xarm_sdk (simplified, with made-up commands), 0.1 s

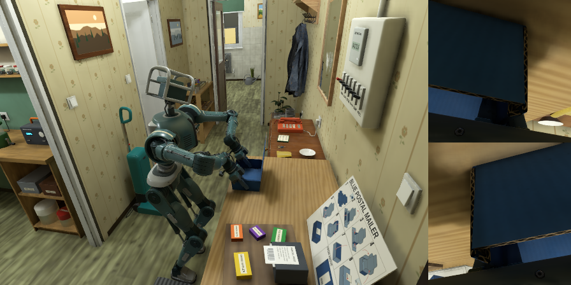R 464 -117 29, 60 0 -80, 0 100 0, 8. L 461 108 31, 59 0 -81, 0 100 0, 9. Base. Camera 587 -1223 856, -23 87 -44, 97 22 -7
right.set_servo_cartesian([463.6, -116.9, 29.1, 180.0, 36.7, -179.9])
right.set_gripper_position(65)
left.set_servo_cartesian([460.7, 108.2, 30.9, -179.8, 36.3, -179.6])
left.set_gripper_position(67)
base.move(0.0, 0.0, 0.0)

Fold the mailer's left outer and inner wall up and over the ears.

right.set_servo_cartesian([454.9, -117.2, 28.9, 180.0, 36.6, -180.3])
right.set_gripper_position(0)
left.set_servo_cartesian([453.8, 107.8, 30.9, -178.9, 36.2, -179.6])
left.set_gripper_position(8)
base.move(0.0, 0.1, 0.0)
